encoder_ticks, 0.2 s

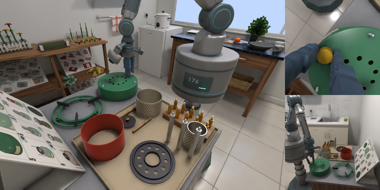R joints 58 38 123 2 20 24, 266 -373 86, 0 1 -100, 99 10 1, 28. Torso joints 272. Base. Camera 917 19 454, -75 -35 -56, -43 90 2
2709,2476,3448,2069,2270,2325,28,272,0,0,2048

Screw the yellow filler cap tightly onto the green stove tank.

2712,2480,3440,2049,2271,2648,20,272,0,0,2048
